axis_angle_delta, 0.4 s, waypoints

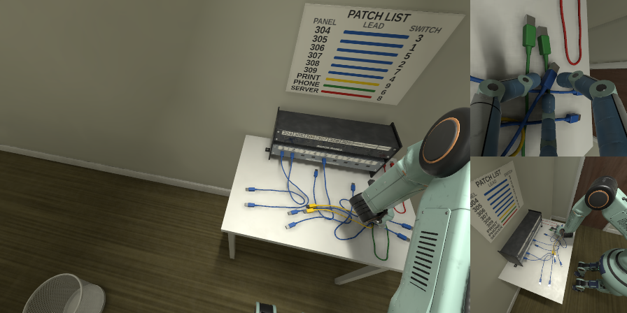R 468 -247 30, 38 -60 -70, -55 -76 35, 24, tips 0 -20 146, 17 10 147, -17 10 146. Base. Camera 47 226 758, 61 13 -79, 21 -98 0

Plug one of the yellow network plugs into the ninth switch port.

position: 1.1 1.8 2.7; rotation: -0.01 -0.01 1.00 10.7; gripper: 2.4; thumb: 0.0 0.0 0.0; index: 0.0 0.0 0.0; middle: 0.0 0.0 0.0
base: 0.0 0.0 0.0
